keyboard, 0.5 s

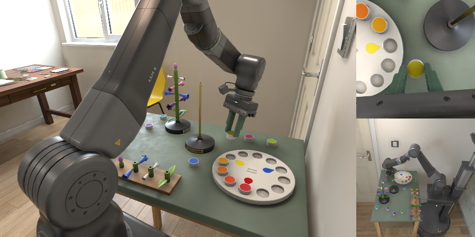R 178 383 687, -23 97 -12, -49 -1 87, 31. Base. Camera 1258, -1 43 90, 100 3 0

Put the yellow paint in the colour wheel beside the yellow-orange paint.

> a12 f16 s63 x3
